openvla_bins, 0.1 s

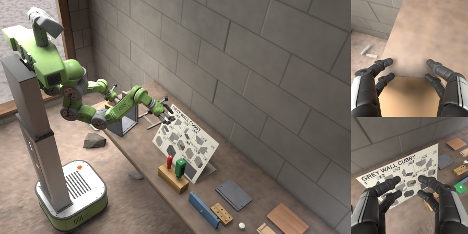R -30 1 1754, 63 46 62, 20 67 -71, 35, tips 18 -26 146, 18 26 146, -18 26 147, -18 -25 147. L -438 -118 2320, 24 36 90, 80 45 -40, 71, tips 18 44 146, 18 -43 147, -18 -42 146, -18 44 147. Base. Camera 2340, 8 -73 -67

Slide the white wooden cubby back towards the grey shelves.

128 128 128 128 128 128 71 128 128 128 128 128 128 128 128 128 128 128 128 120 131 124 127 125 127 144 128 128 128 128 128 128 128 128 128 128 128 128 128 128 128
